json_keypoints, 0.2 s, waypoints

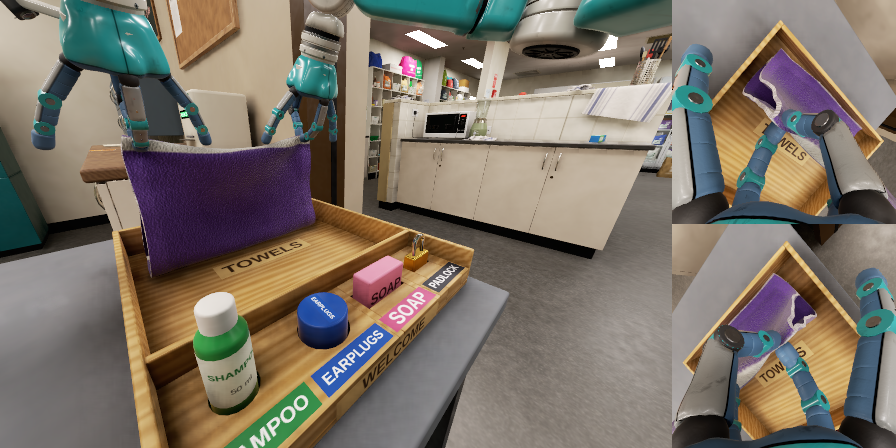R 594 -242 193, 36 8 -93, -91 -19 -37, 0, tips 0 -12 120, 76 0 122, 0 0 119, -76 0 122. L 544 0 196, 38 9 -92, 90 19 39, 0, tips 0 6 122, 75 0 122, 0 -7 123, -75 0 122. Base. Camera 157 -48 205, 80 -48 -37, -52 -86 0
{"right": {"points": [551.0, -251.9, 304.3, 603.6, -239.8, 196.7, 585.4, -243.7, 189.2], "thumb": [0.0, -12.3, 119.8], "index": [75.5, 0.0, 122.0], "middle": [0.0, -0.4, 118.7], "ring": [-75.8, 0.0, 122.0]}, "left": {"points": [498.5, -11.4, 306.3, 553.0, 1.5, 199.6, 534.9, -2.4, 191.8], "thumb": [0.0, 6.0, 122.2], "index": [75.5, 0.0, 122.2], "middle": [0.0, -6.6, 123.2], "ring": [-75.0, 0.0, 121.9]}, "base": [0.0, 0.0, 0.000]}

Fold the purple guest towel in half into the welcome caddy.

{"right": {"points": [533.4, -256.4, 278.3, 578.5, -245.5, 167.2, 559.9, -249.4, 161.0], "thumb": [0.0, 12.8, 100.5], "index": [76.3, 0.0, 121.5], "middle": [0.0, -31.6, 82.2], "ring": [-75.6, 0.0, 122.1]}, "left": {"points": [481.4, -15.1, 278.6, 527.9, -4.2, 168.1, 509.4, -8.2, 161.7], "thumb": [0.0, -24.2, 95.0], "index": [76.0, 0.0, 121.8], "middle": [0.0, 33.7, 76.9], "ring": [-75.6, 0.0, 121.8]}}
